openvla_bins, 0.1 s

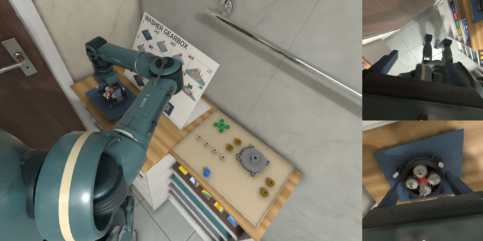R -294 -125 823, -7 57 82, 69 62 -37, 100. L -608 -132 310, -8 57 82, 100 3 7, 110. Base. Camera 679, 8 -57 -82

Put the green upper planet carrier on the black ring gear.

128 126 125 128 128 128 250 128 128 128 128 128 128 255 128 128 128
